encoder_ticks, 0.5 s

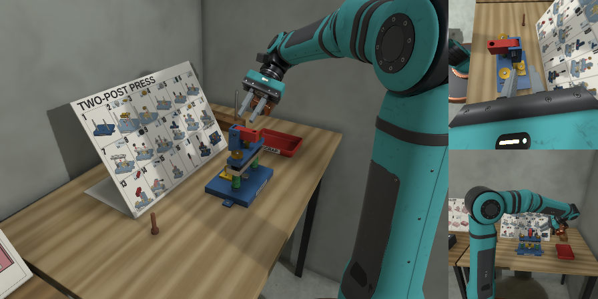R joints 67 2 107 37 105 31, 374 -401 172, 33 69 -64, 94 -25 23, 25. Camera 245 383 530, 20 -84 -51, -97 -24 1
2808,2073,3262,2468,3247,2396,25

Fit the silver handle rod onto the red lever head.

2769,2135,3079,2286,3153,2499,25
